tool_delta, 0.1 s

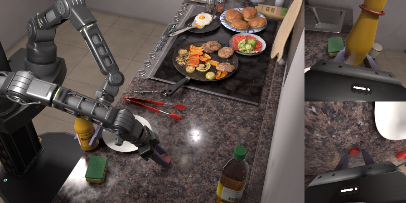R 30 1036 760, 51 86 9, -18 0 98, 48. L -263 1003 819, -41 49 -77, -86 8 50, 59. Camera 1065, -1 70 71, 100 1 0

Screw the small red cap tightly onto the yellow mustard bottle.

R500500507500500500501 L500500500500500500495
